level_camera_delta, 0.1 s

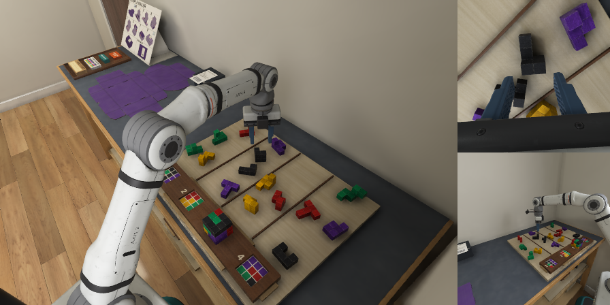R 67 612 704, 0 100 -1, 100 0 1, 47. Camera 725, -4 69 73, 100 6 0

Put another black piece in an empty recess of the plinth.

R500514500501500500500
